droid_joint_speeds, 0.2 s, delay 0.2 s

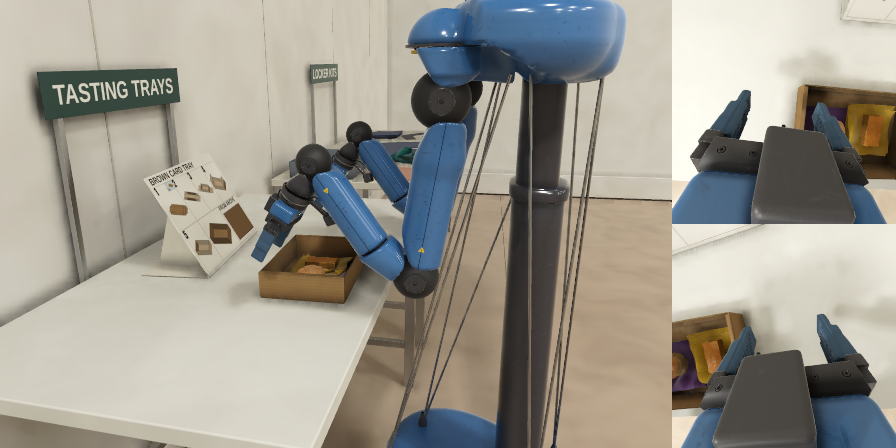R joints 1 4 140 3 -114 -3, 469 -210 142, 50 4 -87, 8 -100 -1, 89. L joints 8 1 145 5 -115 -5, 443 248 146, 51 -1 -86, -1 -100 0, 90. Torso joints 617. Base. Camera -43 1291 531, 29 -91 -28, -96 -29 -2

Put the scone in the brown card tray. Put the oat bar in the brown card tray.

[0.26, 0.11, -0.09, 0.14, -0.03, -0.17, 0.00, 0.00, 0.00, 0.00, 0.00, 0.00, 0.00, 0.04, 0.000, 0.000, 0.000, 0.00]
